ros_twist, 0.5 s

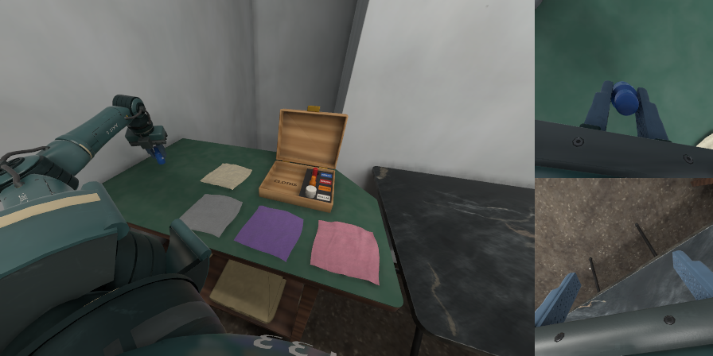R 378 -401 181, 0 0 -100, 0 100 0, 110. L 281 784 84, 20 29 -94, 81 -59 -1, 27. Base. Head 41 35. Camera 95 58 412, 61 54 -58, 66 -75 0

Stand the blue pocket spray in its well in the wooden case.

right_twist: {linear: {x: 0.000, y: 0.000, z: 0.000}, angular: {x: 0.00, y: 0.00, z: 0.00}}
right_gripper: {position: 0.110}
left_twist: {linear: {x: 0.094, y: -0.156, z: 0.024}, angular: {x: -0.01, y: 0.00, z: -0.25}}
left_gripper: {position: 0.023}
cmd_vel: {linear: {x: 0.000, y: 0.000}, angular: {z: 0.000}}
head: {pan: 0.00, tilt: 0.00}
